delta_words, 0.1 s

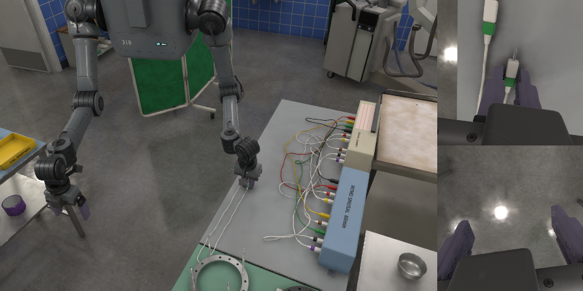R -522 895 724, 0 100 0, -98 0 19, 94. L 87 978 916, 5 99 12, 90 1 -44, 17. Base. Camera 996, -2 65 76, 100 3 0

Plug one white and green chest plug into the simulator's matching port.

R right 0 L right 0 tipaway 0 close 17 B500500500
